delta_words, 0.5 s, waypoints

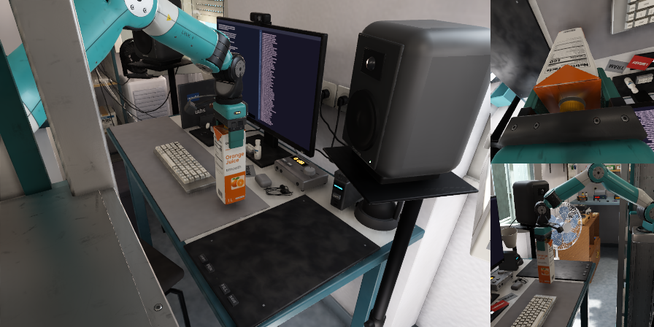R -43 366 794, 0 100 0, -46 0 89, 66. Camera 594, 0 49 87, 100 0 0

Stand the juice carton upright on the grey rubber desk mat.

R left 4 down 29 away 10 cw 18 close 2
